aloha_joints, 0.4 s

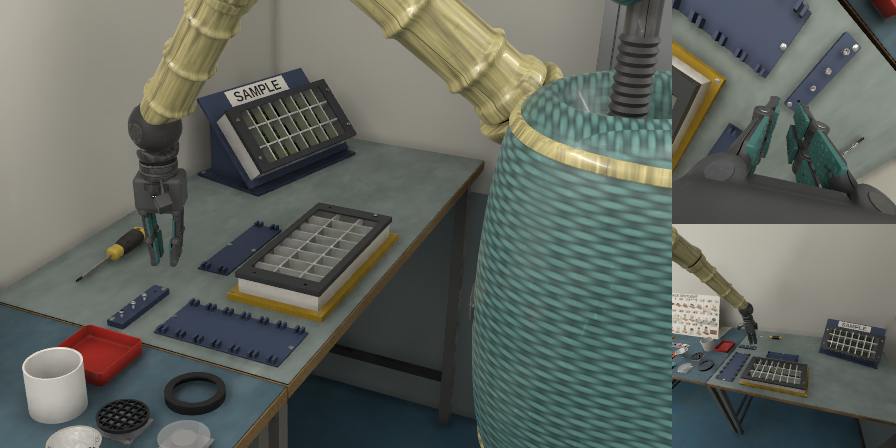R joints 135 -11 -18 104 30 -37 51, 740 -304 89, 0 -4 -100, 99 16 -1, 20. Torso joints 592. Base. Camera 185 1008 790, 17 -89 -42, -98 -20 2
[2.353, -0.187, -0.312, 1.816, 0.526, -0.648, 0.884, 0.18, 0.592, 0.000, 0.000, 0.000]

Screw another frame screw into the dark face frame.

[2.293, -0.182, -0.267, 1.751, 0.503, -0.617, 0.804, 0.18, 0.593, 0.000, 0.000, 0.000]
